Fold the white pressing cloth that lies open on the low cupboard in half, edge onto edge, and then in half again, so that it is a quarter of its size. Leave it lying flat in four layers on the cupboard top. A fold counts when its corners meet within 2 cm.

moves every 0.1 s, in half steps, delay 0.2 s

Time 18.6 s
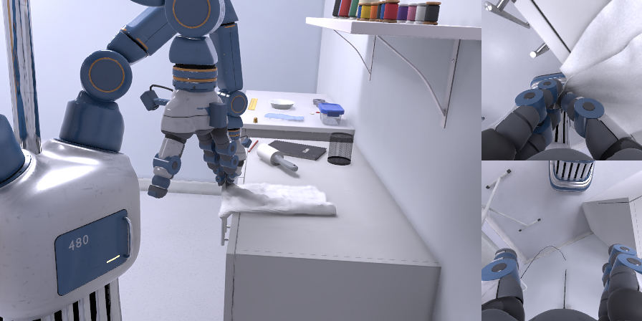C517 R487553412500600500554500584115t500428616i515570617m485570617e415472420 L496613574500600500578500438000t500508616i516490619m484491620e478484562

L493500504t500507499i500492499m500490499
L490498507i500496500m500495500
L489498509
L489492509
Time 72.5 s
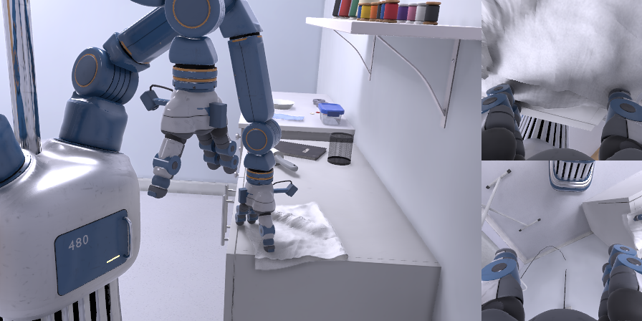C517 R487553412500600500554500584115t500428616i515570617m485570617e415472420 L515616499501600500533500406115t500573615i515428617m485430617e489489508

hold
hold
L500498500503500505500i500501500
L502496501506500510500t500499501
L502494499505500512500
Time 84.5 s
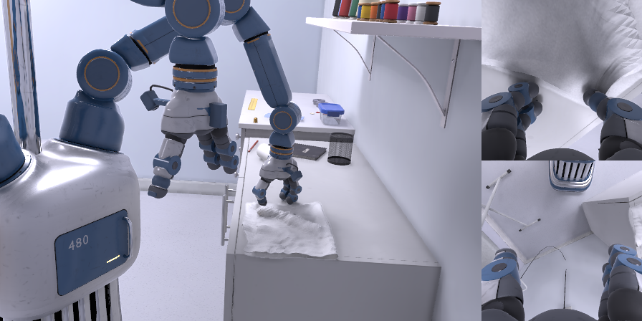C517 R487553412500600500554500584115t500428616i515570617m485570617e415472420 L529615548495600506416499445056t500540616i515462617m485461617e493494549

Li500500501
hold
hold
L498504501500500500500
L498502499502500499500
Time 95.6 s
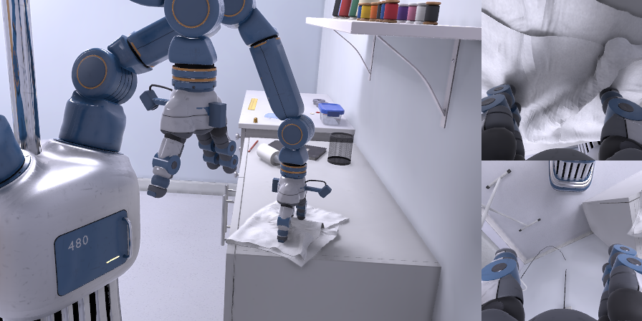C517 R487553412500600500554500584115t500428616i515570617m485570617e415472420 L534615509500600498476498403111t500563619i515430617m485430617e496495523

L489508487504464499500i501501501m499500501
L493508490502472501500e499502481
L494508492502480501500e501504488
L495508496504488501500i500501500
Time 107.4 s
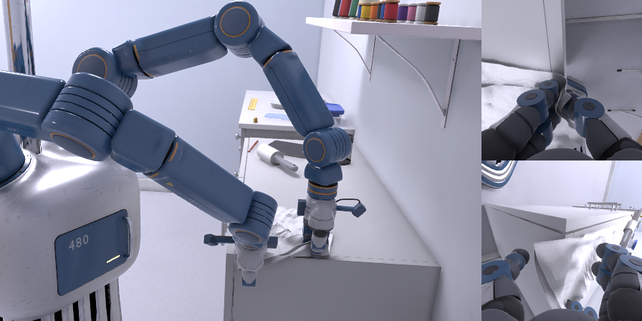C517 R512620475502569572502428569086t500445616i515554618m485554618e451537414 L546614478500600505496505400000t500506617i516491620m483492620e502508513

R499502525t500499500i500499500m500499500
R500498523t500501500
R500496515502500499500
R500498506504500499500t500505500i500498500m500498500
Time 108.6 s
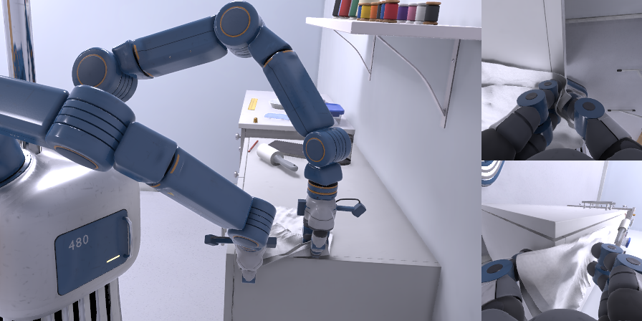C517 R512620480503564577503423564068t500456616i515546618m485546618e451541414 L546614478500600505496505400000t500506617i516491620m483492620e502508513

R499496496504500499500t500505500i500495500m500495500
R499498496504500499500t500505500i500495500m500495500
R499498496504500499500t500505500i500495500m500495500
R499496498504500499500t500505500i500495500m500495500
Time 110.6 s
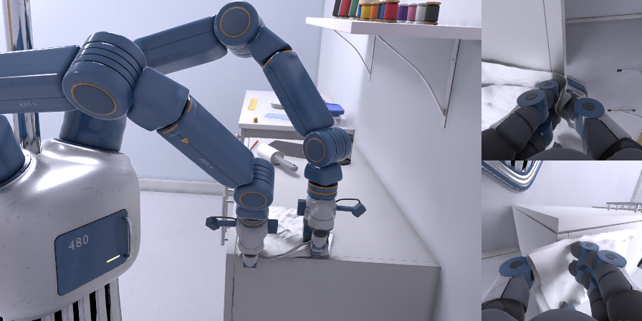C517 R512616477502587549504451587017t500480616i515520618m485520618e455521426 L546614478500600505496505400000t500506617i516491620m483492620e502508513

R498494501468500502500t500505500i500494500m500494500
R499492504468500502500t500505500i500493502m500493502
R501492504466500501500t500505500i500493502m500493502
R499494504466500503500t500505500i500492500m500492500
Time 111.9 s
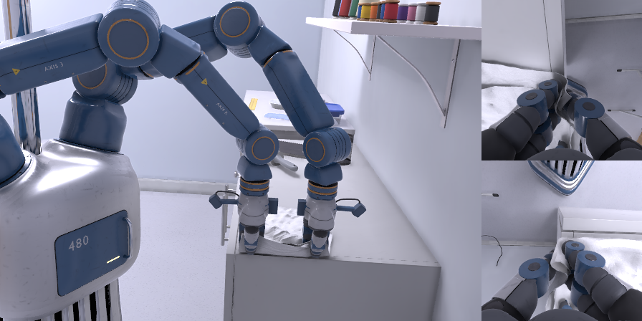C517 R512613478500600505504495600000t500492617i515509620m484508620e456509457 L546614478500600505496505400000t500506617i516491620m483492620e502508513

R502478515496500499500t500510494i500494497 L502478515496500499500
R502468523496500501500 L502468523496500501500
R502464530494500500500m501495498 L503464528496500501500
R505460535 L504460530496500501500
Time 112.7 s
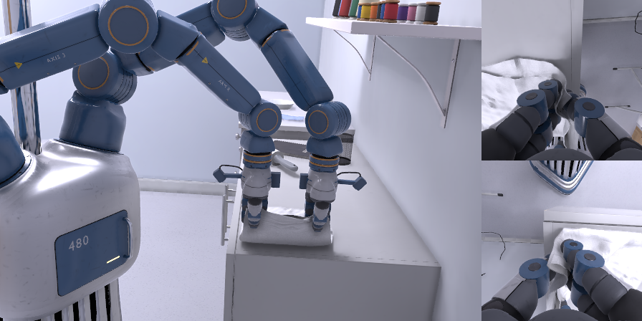C517 R513600490500600500504500600000t500493617i517508619m483508620e453504466 L547600489500600500496500400000t500506617i516491620m483492620e498498525

R508462554 L508460552
R507468558 L508466552
R507474558501500498500 L507474556
R508486560 L509486558
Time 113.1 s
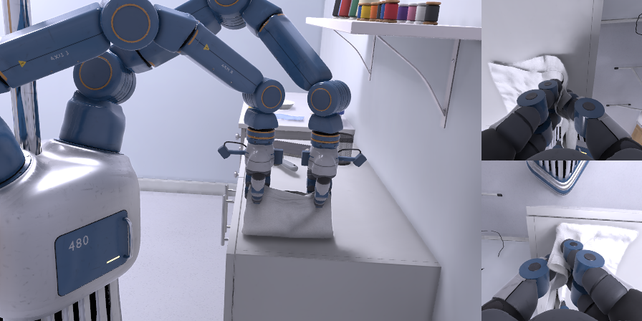C517 R515592502500600500504500600000t500493617i517508619m483508620e452504473 L549592500500600500496500400000t500506617i516491620m483492620e495493533

R507500562503500497500 L509498558
R507512562504500495500 L509512557
R508520560504500493500 L509520557
R506528554504500493500 L508526552
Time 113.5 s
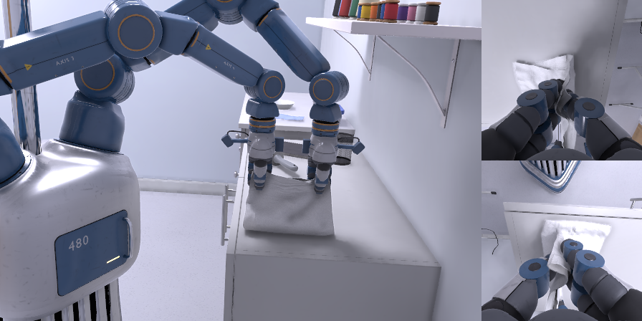C517 R516591516502600501504499600000t500493617i517508619m483508620e451509480 L551591513500600500496500400000t500506617i516491620m483492620e493492539

R505532547505500491500 L506532545
R505534541505500491500 L504536538
R503536534505500491500 L503536532
R503530528505500491500 L503530526
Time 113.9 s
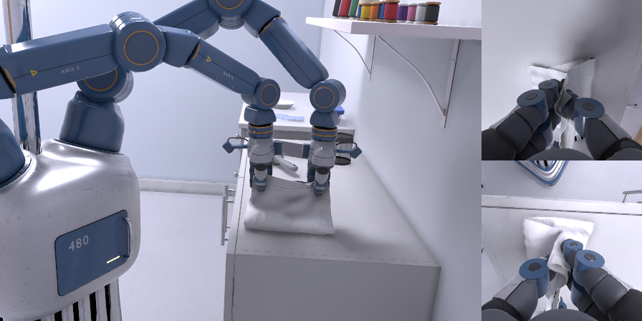C517 R518598526508600504504495600000t500494617i517508619m483508620e451516487 L552598523500600500496500400000t500506617i516491620m483492620e495496543

R503522519504500493500 L503522519
R501512511 L501512511e503510511
hold
hold
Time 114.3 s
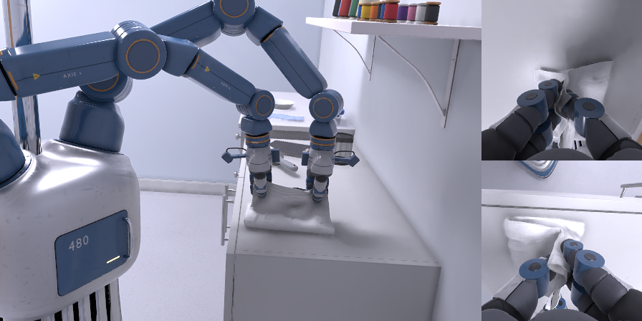C517 R518604531513599507503493600000t500494617i517508619m483508620e451519489 L553603528500600500496500400000t500506617i516491620m483492620e496499546

hold
hold
R499486483499500504500 L500486485
R497472466495500509500 L498472468
R496464455493500510500 L496464453
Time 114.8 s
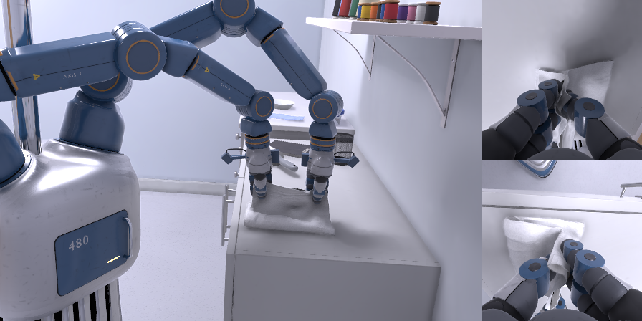C517 R518603530512599506503493600000t500494617i517508619m483508620e451518488 L553603526500600500496500400000t500506617i516491620m483492620e496499545

R495462451493500510500 L496462449
R494464446495500511500 L496462447
R495466445495500509500 L495466445
R495472445496500507500 L497472443
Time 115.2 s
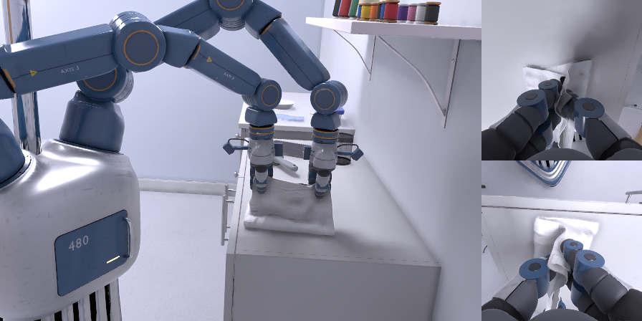C517 R517595519504600502504498600000t500494617i517508619m483508620e452513482 L552595516500600500496500400000t500506617i516491620m483492620e495494540

R494480446 L496478447
R495490457499500504500 L497490458
R497498472 L499500473
R498506499 L501508498
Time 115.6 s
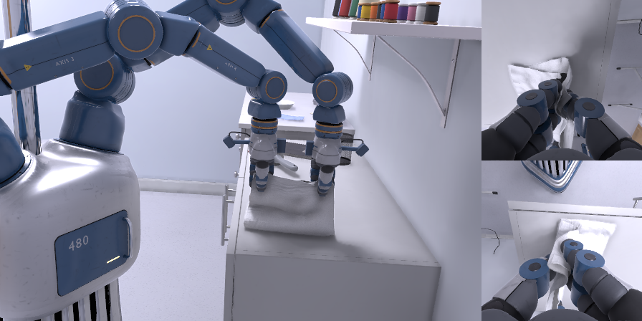C517 R517590508500600500504500600000t500494617i517508619m483508620e452507476 L551590504500600500496500400000t500506617i516491620m483492620e495493534

R500512523 L502514523
R501520542501500498500 L503522542
R503524549501500496500 L503526549
R503528549502500494500 L503530549e506516529
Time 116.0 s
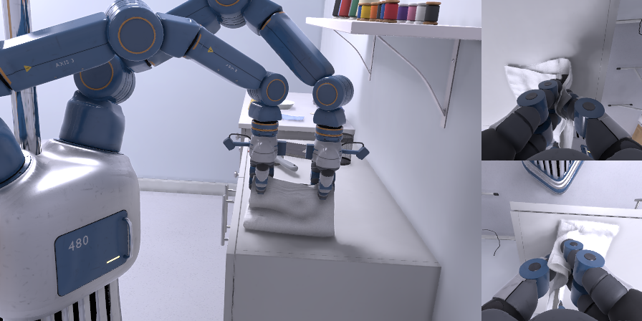C517 R517593511500600500504500600000t500494617i517508619m483508620e453510478 L552593508500600500496500400000t500506617i516491620m483492620e495494536

R501532548504500493500 L504532547
R502534546504500493500 L502532544
R503532542505500491500 L503532542
R501530540505500491500 L502532538
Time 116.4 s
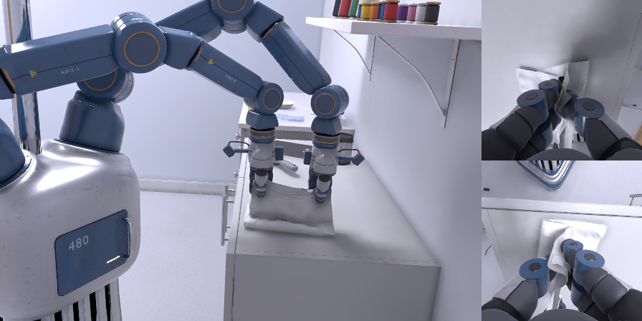C517 R517600521505600502504497600000t500494617i517508619m483508620e453517484 L552600518500600500496500400000t500506617i516491620m483492620e497498541

R500528535505500491500 L502528536
R501520527505500491500 L503522528
R501514519504500495500 L501516519
R499508510 L500508508
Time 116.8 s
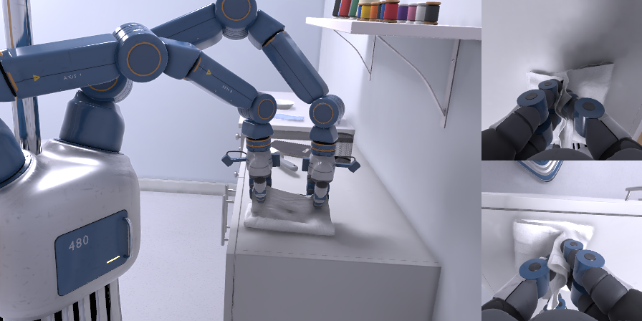C517 R518606529512599506503494600000t500494617i517508619m483508620e452520488 L553607526500600500496500400000t500506617i516491620m483492620e498501544

R499502504
R500498500501500498500
hold
hold
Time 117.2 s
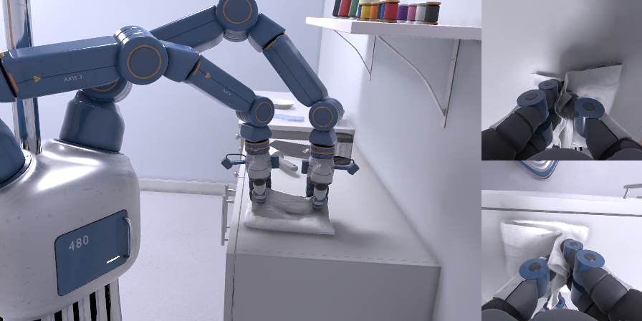C517 R518607530513599507503493600000t500494617i517508619m483508620e452521489 L553608527500600500496500400000t500506617i516491620m483492620e498502545

R499504504499500502500 L500504506
R500508508499500504500 L501510511
R499510510 L501512513
R499506510499500502500t500508495 L501510511
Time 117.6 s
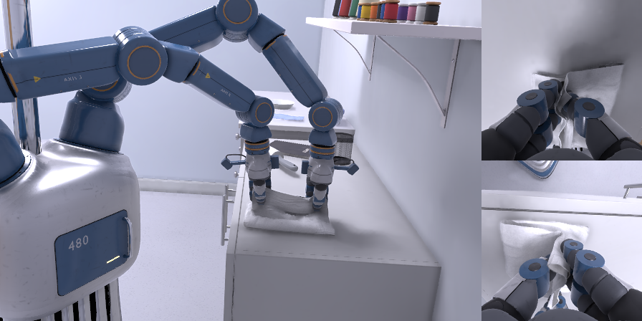C517 R518608531511599506503493600000t500494617i517508619m483508620e452523489 L553609528500600500496500400000t500506617i516491620m483492620e498503545

R500504508t500502498i498500500m502499500 L500506508t500498498i499501499m502500500
Rt500491500i498509500m502508499 L501502504t500510500i499492499m502493499
R499502504t500486499i498515499m502514499 L501500504t500517500i499486498m502485499
R499500504t500481499i498517498m502517498 L499500504t500519500i499484499m502483499
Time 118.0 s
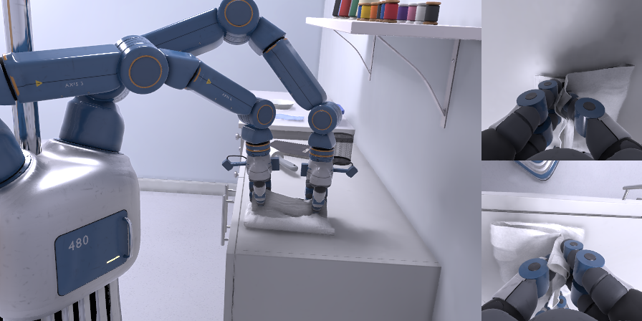C517 R518609533510599506504494600000t500492617i517508620m483508620e452526490 L553611530500600500496500400000t500507616i516491620m483492620e499504546

R500500508501500498500t500486499i499515499m500513498 L498500508t500514499i499487499
R501500513i499508499m500508499 L499500512t500507499i500493499m501492499
R500500515503500497500 L500500516m500496499
R501498517504500495500t500499500 L501498519i500499500
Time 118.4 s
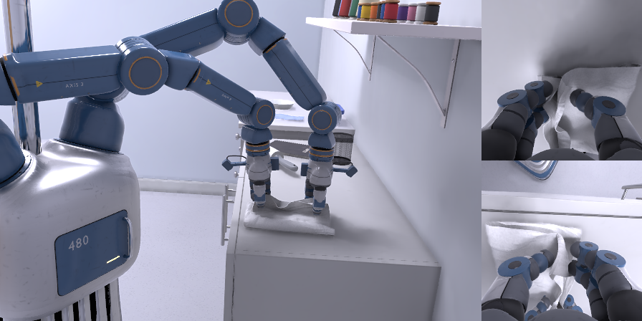C517 R518609534511599506503493600023t500476616i515522618m485522617e452527492 L553611531500600500496500400024t500524616i515478618m485478618e498504547

R501496519504500495500 L501498519m500499500
R499498518503500497500 L500496516
R499492518503500497500 L499490518
R501482519503500497500 L501484519
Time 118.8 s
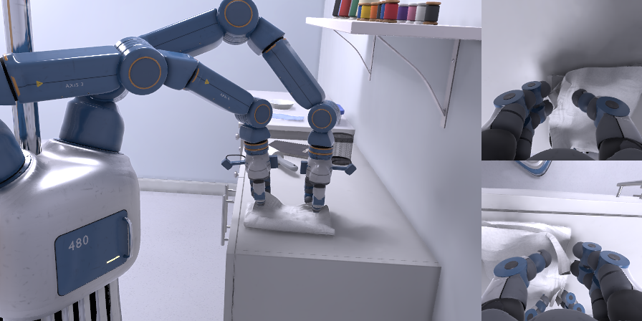C517 R518609538514599509503491600026t500475616i515523617m485523617e451527493 L553610535500600500496500400026t500525616i515477617m485476617e498504549

R501470517501500496500 L500472516
R500464515501500496500 L501464513
R499466510 L499464510
R500472506 L500472506
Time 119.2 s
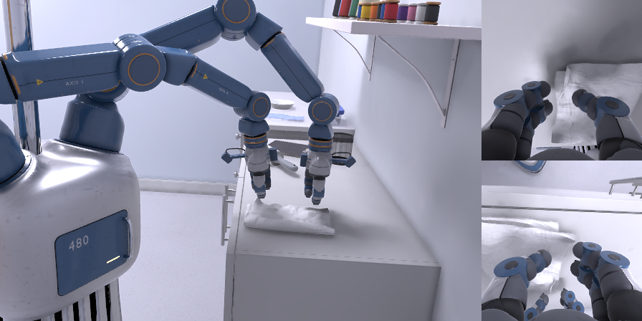C517 R518603542517598510503489599026t500475616i515523617m485523617e449524494 L553605539500600500496500400026t500525616i515477618m485476618e496500551

R499484504 L499486504
L499496502
hold
hold
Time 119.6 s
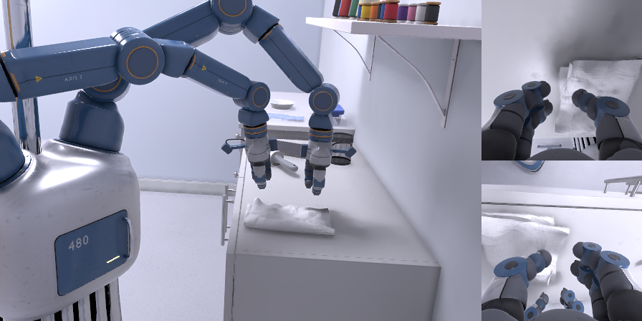C517 R518599543517598510503489599026t500475616i515523617m485523617e449522494 L553601540500600500496500400026t500525616i515477618m485476618e494498551

R490500491508508502500t500497500i500503500m500503500 L502506480502500499500t500498500i500503500m500503500e507506491
R480498482514518502500t500492500i500508500m500508500 L505512460506500500500t500498499i500502499m500502499e513510475
R476496475518524503500 L506514448511500499500t500491496i500508497m500508497e518510459
R471496471520526503500 L507514446513500499500t500496500i500503500m500503500
R467496470522528504500 L505520454513500499500t500495498i500505498m500505498
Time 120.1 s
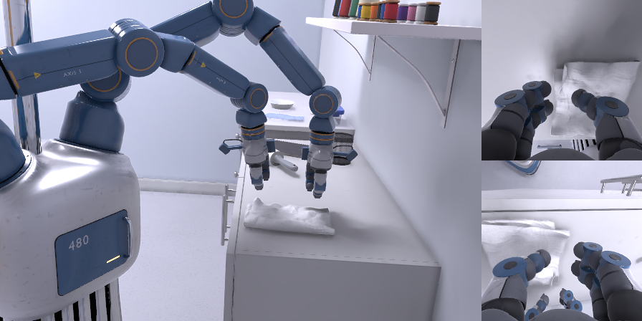C517 R515599540517597516512482598033t500471616i515527617m485527617e449513489 L554603534500600503496503400023t500524615i515478617m485478617e497500546

R467496470522530504500 L503522466513500499500t500502502i500499501m500499501
R468498472522528504500 L501524482513500499500t500501501i499500500m500501500
R470498473520528503500 L498528491513500499500t500498499i500502499m500502499
R474498474519528499500 L499528498511500499500t500501500i500499500m500499500
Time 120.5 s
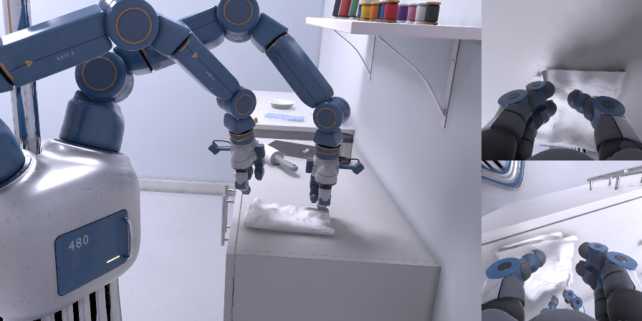C517 R509599534519594528533467588041t500467616i515531617m485531617e448501480 L555608525500599513496513401015t500520614i515482616m485482616e500504537

R477500477520528495500 L500522500511500499500t500499500i500501500m500501500
R481502480517528490500 L499516502t500501501i500499501m500499501
R486502482514530487500 L499510504t500504501i500496501m500496501
R490502483513530485500 L500504508496500499500t500506501i500494501m500494501
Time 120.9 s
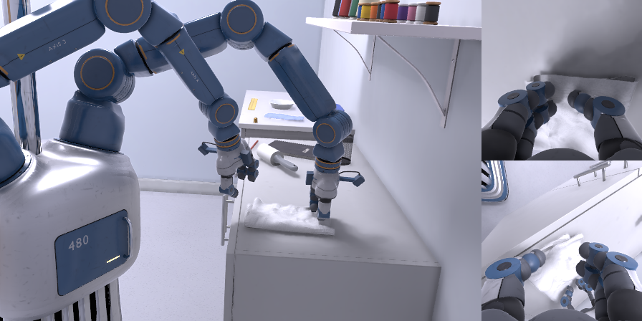C517 R503599528528589537550454573041t500467616i515531617m485531617e446494474 L555613525500598521496521402015t500520615i515482616m485482616e502507532

R490504483513528483500 L500502508494500500500t500505501i500496501m500496501
R490504485513528483500 L500502506494500500500t500508501i500494500m500494500
R492504483513530483500e495498511 L500502506494500500500i500497500m500497500
R492504485513530483500e499504510 L500504508494500500500t500511501i500493500m500493500
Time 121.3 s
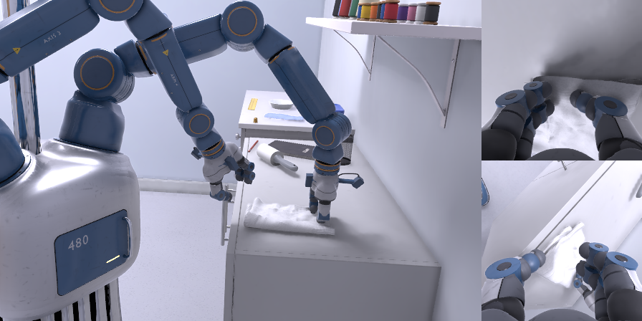C517 R501599524547580537558440555041t500467616i515531617m485531617e443491476 L555614526501598519496519402023t500523615i515478617m485478617e502507534

R492506485513528483500e500508515 L500504506494500500500t500509501i500497500m500497500
R492504485513528483500 L498504506t500513501i500493500m500493500
R494504486513526485500 L498504506496500501500i500496500m500496500
R494504490510520488500 L498504506494500500500t500514501i500493500m500493500
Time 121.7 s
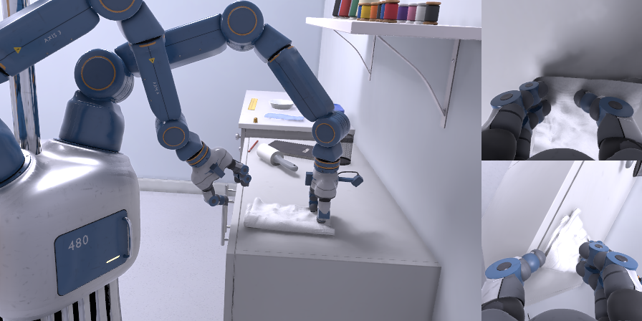C517 R499601520564569533560428535042t500467616i515531617m485531617e443493479 L556614527501599514496514401034t500529615i515473617m485473617e502507538

R496502493507514491500 L500504506494500500500i500496500m500496500
R497500497504508495500 L499506504494500500500t500512500i500494500m500494500
L499506504494500500500
L499506504494500500500
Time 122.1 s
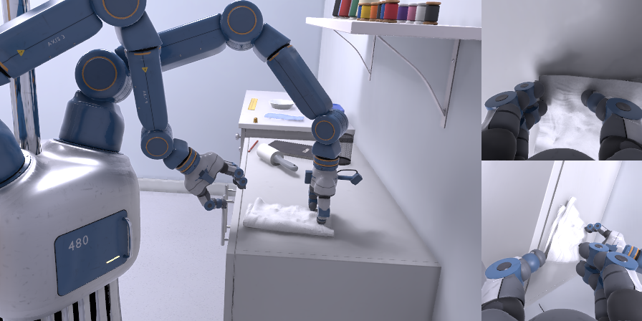C517 R498601518574562527558421521042t500467616i515531617m485531617e444495481 L556614529501600510496510401050t500540615i515467617m485467617e501507541

R502500501 L499506502494500500500i500501500m500501500
L500504500494500500500t500495500i500504499m500504499
L500504500494500500500t500488499i500508498m500509498
L500498500t500483497i500512497m500512497
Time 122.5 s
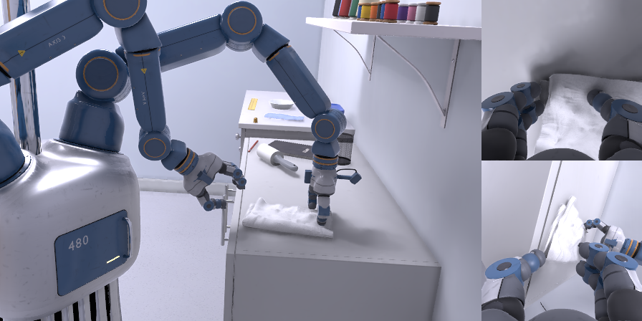C517 R498601518574561527558421521042t500467616i515531617m485531617e444495481 L556614529500600504496504400058t500545615i515465617m485464617e501508544

L499490502
L500478500500500500500t500492499i500506499m500506499
L500468500t500498501
L498462499t500506503i500490502m500490502
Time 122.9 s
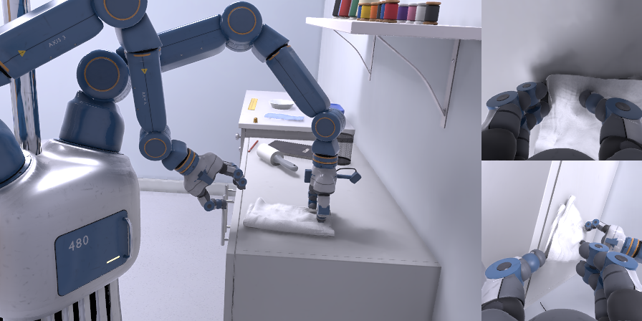C517 R498601518574561527558421521042t500467616i515531617m485531617e444495481 L556613530500600502496502400033t500531613i515475615m485475615e500506545

L498462499t500509503i500487503m500487503
L500468500m500488502
L500476500i500493501
hold
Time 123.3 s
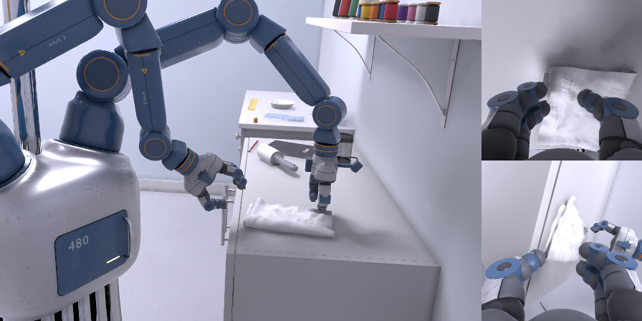C517 R498601518574561527558421521042t500467616i515531617m485531617e444495481 L556605529500600502496502400044t500535615i515468617m485468617e498501545

L500496500
hold
hold
L490498506500488500500t500497500i500503500m500503500
L478498511500478500500t500491500i500508500m500508500e491486510
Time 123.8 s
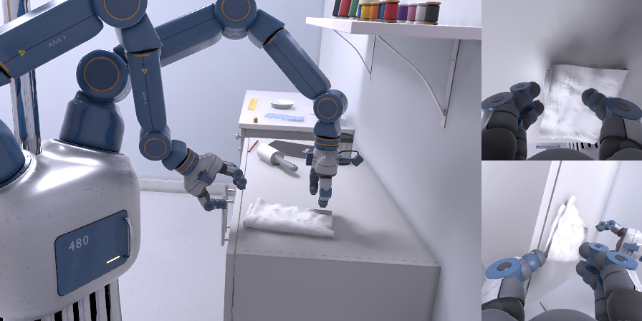C517 R498601518574561527558421521042t500467616i515531617m485531617e444495481 L556603529500600502496502400052t500538616i515463617m485463617e497501545

L472496513500472500500t500488500i500512500m500512500
L467498516500466500500t500489500i500512500m500512500
L467496514498464499500t500494498i500505499m500505499
L467496514498466499500t500498500i500502500m500502500
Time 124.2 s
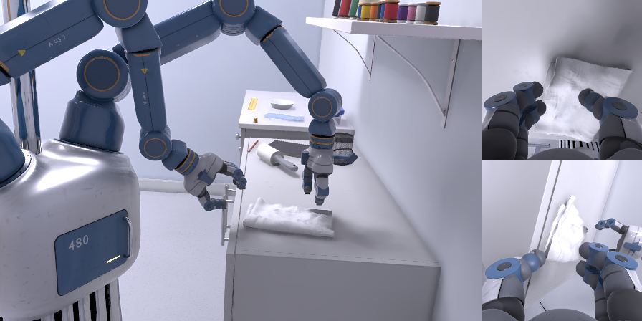C517 R498601518574561527558421521042t500467616i515531617m485531617e444495481 L551603532500600502514502401037t500530616i515470618m485470618e495496547

L467496516498466499500t500497499i500502499m500502499
L464496517500464500500t500490496i500509497m500508497
L465496515500464500500t500499500i500502500m500502500
L467498514498464499500t500497499i500502499m500502499
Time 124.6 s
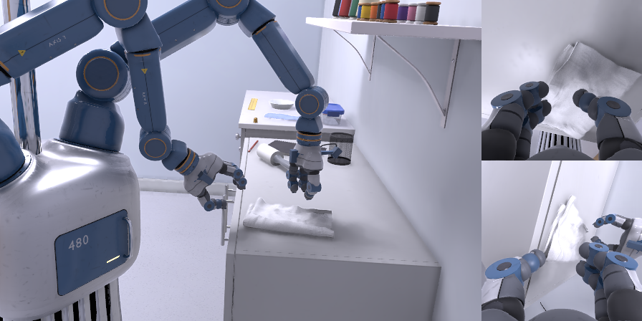C517 R498601518574561527558421521042t500467616i515531617m485531617e444495481 L543602535500600501540500408028t500525615i515475617m485475617e491491547

L467500516499466502500t500493497i500506498m500506498
L468502516499466502500t500501501i500499501m500499501
L469506514500464500500t500498500i500502500m500502500
L469508514502464501500t500506503i500497502m500497502e493492502
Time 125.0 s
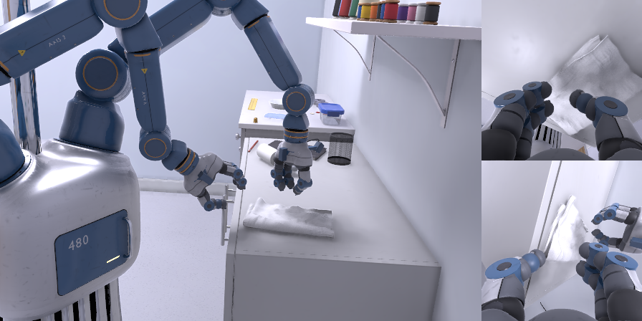C517 R498601518574561527558421521042t500467616i515531617m485531617e444495481 L536602538499600500563501423017t500519613i515480615m485480615e488487547

L469508514501466502500i500497501e493494502
L469508514501466502500e496494493
L469508514501464502500e498492485
L469508514501464502500e499492483
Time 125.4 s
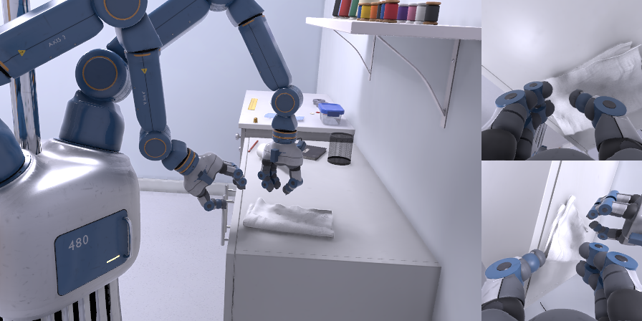C517 R498601518574561527558421521042t500467616i515531617m485531617e444495481 L529604541499600501582501443022t500523616i515478617m485478617e486485547

L472508513501466502500e499494483
L473508513501470502500e500496485
L476506510500476500500e499496487
L483504508500482500500
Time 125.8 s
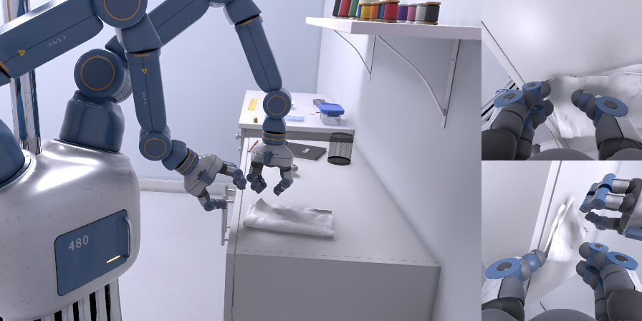C517 R498601518574561527558421521042t500467616i515531617m485531617e444495481 L523606544497600501594503467024t500524616i515477617m485477617e486484543

hold
hold
L500500500500500500500
hold
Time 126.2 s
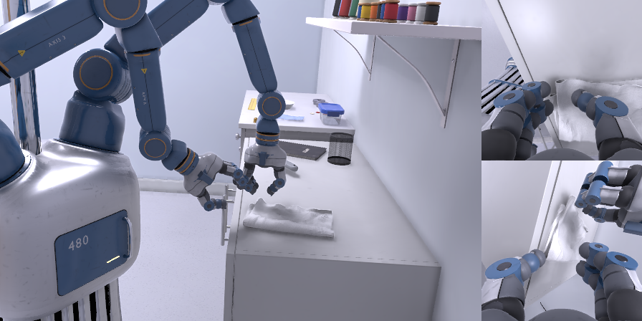C517 R498601518574561527558421521042t500467616i515531617m485531617e444495481 L520607546496600501597504477025t500524616i515477617m485477617e486483542

L498502499i500501500
L498510499501500504500
L498518501502500509500
L498524501503500511500e523524477
L498526501503500511500t500499500e527526470
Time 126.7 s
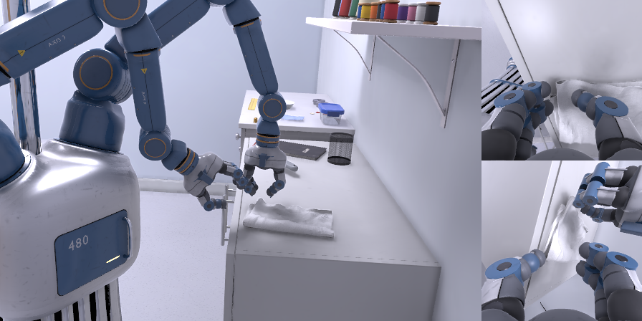C517 R498601518574561527558421521042t500467616i515531617m485531617e444495481 L519609546493600501597507477024t500524616i515477617m485477617e488486542

L498522501503502511500m500501500e523524475
L497518503502502509500t500497500i500502500m500502500e517520482
L496512501502500507500t500498499i500501500m500501500
L498504499503500505500t500496498i500503499m500503499
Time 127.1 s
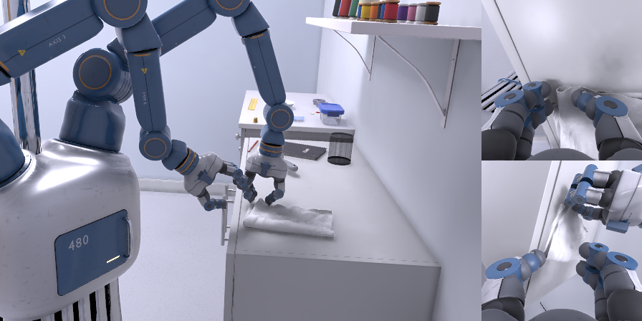C517 R498601518574561527558421521042t500467616i515531617m485531617e444495481 L519614546485599503596515477023t500523616i515478617m485478617e493491536

L498504501501500504500t500497500i500504500m500504500
L499502502501498504500t500500501i500501500m500501500e506508487
L498502501501498504500t500499500i500502499m500502499e505506481
L498502499501500504500t500499501i500504500m500504500e506506485
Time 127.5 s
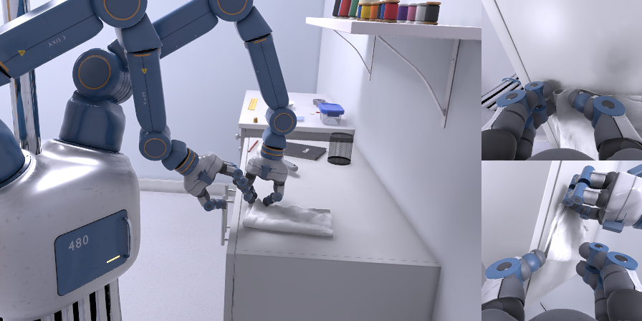C517 R498601518574561527558421521042t500467616i515531617m485531617e444495481 L519614546482598504596519478016t500519615i515481617m485481617e494492534

L498502499501500504500t500498501e506506487
L498502499501500504500e504506487
Lt500497501i500504500m500505500
L498500501t500497501i500505502m500506502
